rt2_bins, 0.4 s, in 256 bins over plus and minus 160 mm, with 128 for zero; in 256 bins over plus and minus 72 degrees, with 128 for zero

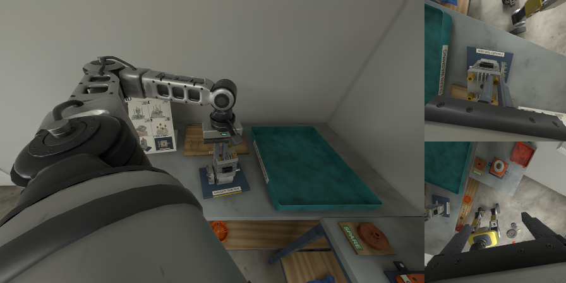R 346 -209 541, 0 0 -100, 0 -100 0, 110. L 311 311 204, 0 -1 -100, -86 50 0, 12. Base. Head 53 42. Camera 90 66 559, 45 59 -67, 80 -60 0

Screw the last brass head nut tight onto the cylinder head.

0 128 128 128 128 128 128 0 128 128 128 128 128 39 255 128 128 128 128 128
